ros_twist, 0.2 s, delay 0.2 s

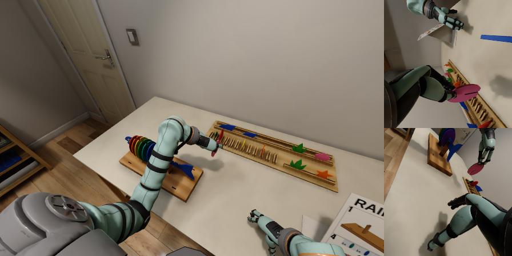R 320 -57 823, 0 0 -100, 64 77 0, 81, tips 13 -11 103, 18 88 105, 3 89 106. L 494 180 935, 67 -6 -74, 4 100 -5, 1, tips 12 -32 105, 18 -44 106, 3 -46 105. Base. Head 30 37. Camera 124 42 1394, 62 40 -67, 50 -87 -6

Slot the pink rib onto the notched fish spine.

right_twist: {linear: {x: 0.000, y: 0.000, z: 0.000}, angular: {x: 0.00, y: 0.00, z: 0.00}}
right_gripper: {position: 0.081}
right_thumb: {thumb_x: 0.000, thumb_y: 0.000, thumb_z: 0.000}
right_index: {index_x: 0.000, index_y: 0.000, index_z: 0.000}
right_middle: {middle_x: 0.000, middle_y: 0.000, middle_z: 0.000}
left_twist: {linear: {x: -0.129, y: 0.185, z: 0.055}, angular: {x: -0.08, y: -0.01, z: 0.09}}
left_gripper: {position: 0.000}
left_thumb: {thumb_x: 0.000, thumb_y: 0.000, thumb_z: 0.000}
left_index: {index_x: 0.000, index_y: 0.000, index_z: 0.000}
left_middle: {middle_x: 0.000, middle_y: 0.000, middle_z: 0.000}
cmd_vel: {linear: {x: 0.000, y: 0.000}, angular: {z: 0.00}}
head: {pan: 0.00, tilt: 0.00}
